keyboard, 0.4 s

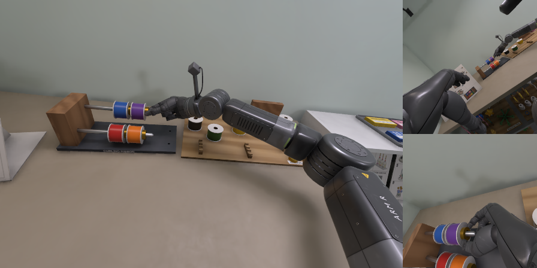R -130 285 489, -92 36 -18, -9 26 96, 17, tips 15 24 124, 15 66 126, 7 44 67, -10 42 59, -22 41 54. L -323 106 -181, 2 87 50, -3 50 -87, 96, tips 15 12 123, 21 -106 124, 4 -106 125, -13 -107 122, -28 -104 102. Base. Head -24 20. Camera 1172, 8 59 81, 99 -13 0

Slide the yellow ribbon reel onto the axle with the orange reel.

R> d7 r2 w1 z15 thumb 0 -11 0 index 0 13 0 middle 0 0 3 ring 0 0 2 little -1 0 4
